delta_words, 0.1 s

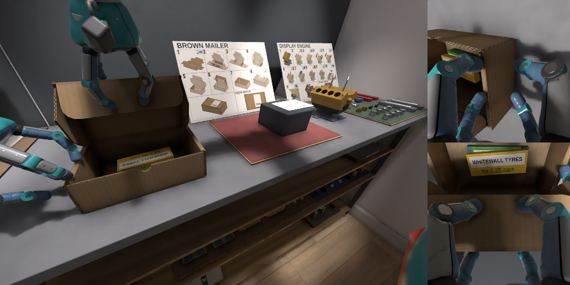R -157 70 287, -10 96 24, -92 -19 34, 56, tips 0 -35 123, 36 0 123, 0 35 123, -35 0 123. L -256 179 191, 56 79 23, -26 43 -86, 51, tips 0 32 123, 33 0 123, 0 -33 123, -32 0 123. Base. Head -35 31. Camera 247, 0 52 85, 100 0 0

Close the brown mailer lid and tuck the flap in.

R away 1 tipaway 0 close 3t500500500i493500499m500497500r503500500 L away 1 close 1t500500500i488500499m500501500r500500500 B500500500 E501500
